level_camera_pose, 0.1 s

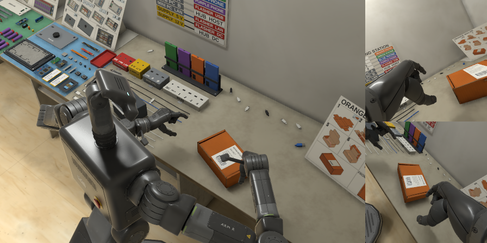R 171 1362 1007, -17 98 4, 22 0 97, 40, tips 15 9 125, 15 84 125, 6 44 74, -10 41 66, -21 39 60. L -59 1378 1264, 70 68 21, -56 71 -43, 47, tips 15 -4 125, 15 -89 126, 6 -44 74, -10 -40 66, -22 -39 59. Base. Camera 2299, -2 73 68, 100 3 0
R543840502483598504522500597040t500500500i500500500m500500500r500500500l500500500 L485844566570568521444571457047t500500500i500500500m500500500r500500500l500500500 B500500500

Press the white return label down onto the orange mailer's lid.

R542842504483599501521503598040l499500500
